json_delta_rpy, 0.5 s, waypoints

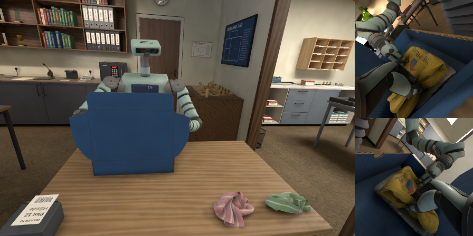R 464 -17 44, 0 17 -98, 0 98 17, 2, tips 13 30 106, 19 44 106, 2 45 106. L 462 100 44, 0 1 -100, -1 100 1, 2, tips 13 -29 105, 15 -44 106, 4 -43 105. Base. Camera 1314 65 566, -93 13 -35, 13 99 5

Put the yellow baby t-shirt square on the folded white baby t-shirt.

{"right": {"position": {"x": 0.2, "y": -8.3, "z": 0.3}, "rotation": {"roll": 0.8, "pitch": -0.1, "yaw": 0.0}, "grip": 0.35, "thumb": {"thumb_x": -0.2, "thumb_y": -10.7, "thumb_z": -1.8}, "index": {"index_x": -1.8, "index_y": 16.7, "index_z": -0.5}, "middle": {"middle_x": 1.7, "middle_y": 14.9, "middle_z": -0.7}}, "left": {"position": {"x": 0.0, "y": 3.0, "z": 0.9}, "rotation": {"roll": 2.0, "pitch": 0.3, "yaw": 0.0}, "grip": 0.35, "thumb": {"thumb_x": -0.6, "thumb_y": 9.8, "thumb_z": -1.1}, "index": {"index_x": 2.8, "index_y": -15.4, "index_z": -0.6}, "middle": {"middle_x": 0.0, "middle_y": -16.8, "middle_z": -0.1}}, "base": {"forward": 0.0, "left": -0.5, "turn_left": 0.0}}
